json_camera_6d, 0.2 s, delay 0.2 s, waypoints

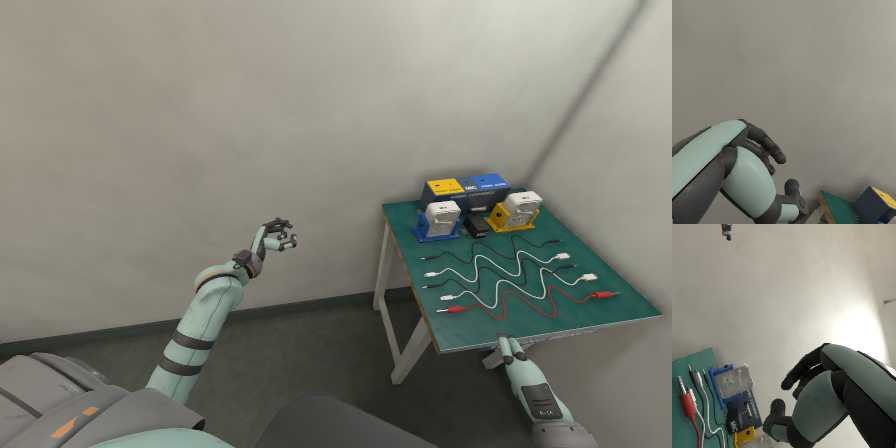R 296 214 426, 27 -19 94, -37 -92 -8, 6, tips 14 26 90, 15 53 91, 5 36 63. L -97 17 573, 91 -18 38, 40 68 -62, 12, tips 14 -22 91, 15 -56 92, 5 -36 62. Base. Head 22 41. Camera 1391, -4 -69 -72
{"right": {"position": [0.296, 0.214, 0.426], "rotation": [-0.887, 0.330, 0.324, -0.373, -0.925, -0.078], "gripper": 0.006, "thumb": [0.014, 0.026, 0.090], "index": [0.015, 0.053, 0.091], "middle": [0.005, 0.036, 0.063]}, "left": {"position": [-0.097, 0.017, 0.573], "rotation": [0.147, -0.713, -0.685, 0.396, 0.677, -0.620], "gripper": 0.012, "thumb": [0.014, -0.022, 0.091], "index": [0.015, -0.056, 0.092], "middle": [0.005, -0.036, 0.062]}, "base": [0.000, 0.000, 0.000], "head": [0.378, 0.709]}

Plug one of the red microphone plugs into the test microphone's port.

{"right": {"position": [0.296, 0.214, 0.425], "rotation": [-0.880, 0.339, 0.333, -0.383, -0.921, -0.075], "gripper": 0.006, "thumb": [0.014, 0.026, 0.090], "index": [0.014, 0.053, 0.091], "middle": [0.006, 0.036, 0.063]}, "left": {"position": [-0.098, 0.017, 0.573], "rotation": [0.148, -0.714, -0.685, 0.397, 0.677, -0.620], "gripper": 0.011, "thumb": [0.014, -0.022, 0.091], "index": [0.014, -0.057, 0.092], "middle": [0.005, -0.036, 0.063]}, "base": [0.018, -0.107, 0.245], "head": [0.378, 0.709]}
